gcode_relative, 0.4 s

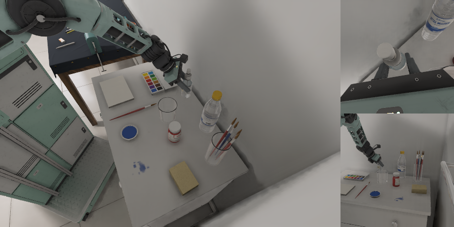R 774 389 98, 64 15 -75, 22 -97 0, 42. Camera 888 -150 646, -20 55 -81, 94 35 1

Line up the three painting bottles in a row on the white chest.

G91 G1 X-0.4 Y0.1 Z8.4 A0.0 B0.0 C0.0 S32.2
